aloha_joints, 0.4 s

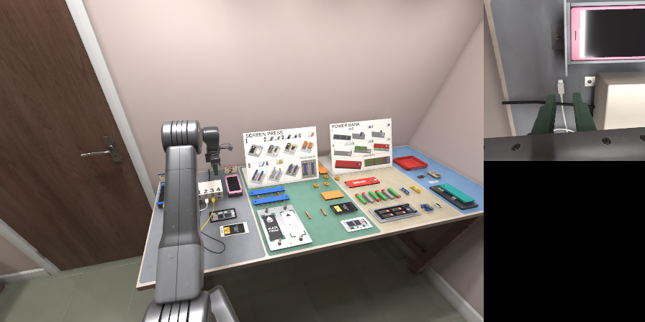R joints 24 65 43 0 72 82, 668 -347 878, -1 0 -100, -96 28 1, 23. Torso joints 457. Base. Camera -92 -48 1516, 70 -43 -58, -52 -85 0
[0.426, 1.139, 0.748, 0.001, 1.259, 1.425, 0.21, 0.457, 0.000, 0.000, 0.000]

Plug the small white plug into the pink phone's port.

[0.429, 1.159, 0.717, 0.000, 1.262, 1.478, 0.21, 0.457, 0.000, 0.000, 0.000]
